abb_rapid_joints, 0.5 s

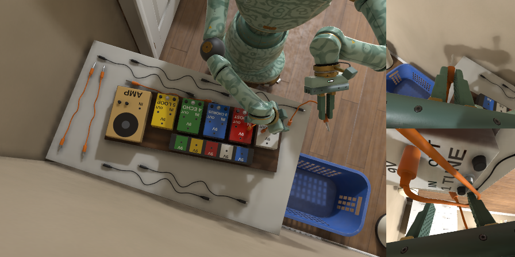R joints 89 3 -62 58 120 -94 -39, 609 81 882, -11 61 -78, -92 -36 -15, 56. L joints 115 26 -74 108 94 -142 -42, 627 136 1121, 84 28 -46, 32 -95 1, 12. Torso joints 196. Base. Camera 881 -228 1944, -17 -3 -98, -17 98 0
T_ROB_R: MoveAbsJ [89.0,3.4,-62.4,57.6,120.4,-94.2,-38.6], vmax, fine, tool0;
T_ROB_R: g_MoveTo 56.1;
T_ROB_L: MoveAbsJ [114.7,25.6,-73.9,108.2,93.8,-141.6,-42.4], vmax, fine, tool0;
T_ROB_L: g_MoveTo 12.3;
Set_torso [196.3];
Set_base [0.0,0.0,0.0];

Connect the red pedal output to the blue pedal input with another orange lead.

T_ROB_R: MoveAbsJ [90.7,3.6,-64.7,60.6,118.4,-94.2,-33.2], vmax, fine, tool0;
T_ROB_R: g_MoveTo 57.6;
T_ROB_L: MoveAbsJ [115.6,25.7,-73.5,107.9,94.9,-141.8,-42.7], vmax, fine, tool0;
T_ROB_L: g_MoveTo 0.0;
Set_base [0.0,-0.1,0.0];
